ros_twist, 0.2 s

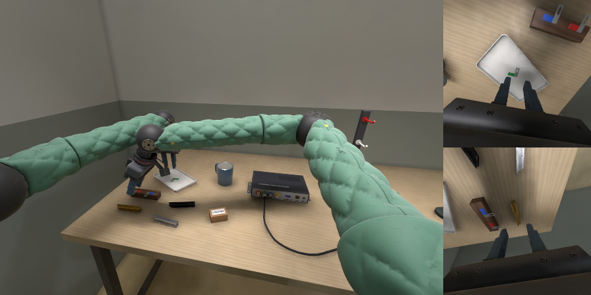R 787 -72 906, 27 34 -90, -78 63 0, 40. L 923 -235 890, 6 -5 -100, 63 78 0, 28. Camera 145 -51 1291, 80 -46 -38, -50 -87 0

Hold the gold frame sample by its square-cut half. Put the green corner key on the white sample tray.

right_twist: {linear: {x: -0.007, y: -0.005, z: 0.041}, angular: {x: 0.00, y: 0.00, z: 0.00}}
right_gripper: {position: 0.040}
left_twist: {linear: {x: -0.005, y: -0.001, z: 0.097}, angular: {x: 0.00, y: 0.00, z: 0.00}}
left_gripper: {position: 0.028}
